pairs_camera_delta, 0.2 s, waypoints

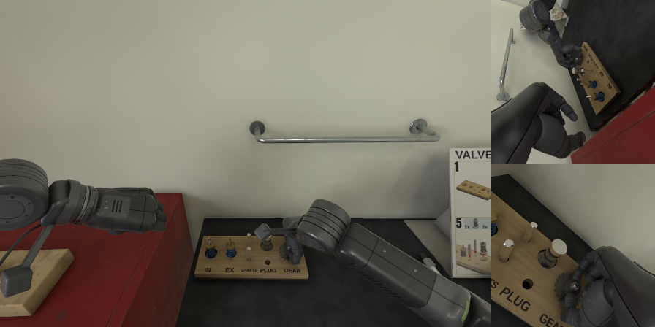R 115 224 574, 2 86 50, -7 -50 86, 10, tips 17 29 107, 18 63 108, 6 45 63, -10 43 56, -22 42 51. L -194 132 458, -2 44 90, -100 5 -5, 9, tips 15 -30 124, 15 -64 126, 7 -44 74, -10 -40 66, -21 -39 60. Base. Head 9 20. Camera 500, -2 -88 -48

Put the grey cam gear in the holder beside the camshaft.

R: position x=+0 y=+0 z=+0 grip=+1 thumb thumb_x=+0 thumb_y=-1 thumb_z=+0 index index_x=+0 index_y=+0 index_z=+0 middle middle_x=+0 middle_y=+0 middle_z=+0 ring ring_x=+0 ring_y=+0 ring_z=+0 little little_x=+0 little_y=+0 little_z=+0 | L: position x=+0 y=+0 z=+0 grip=-1 thumb thumb_x=+0 thumb_y=+0 thumb_z=+0 index index_x=+0 index_y=+0 index_z=-1 middle middle_x=+0 middle_y=+0 middle_z=+0 ring ring_x=+0 ring_y=+0 ring_z=+0 little little_x=+0 little_y=+0 little_z=+0
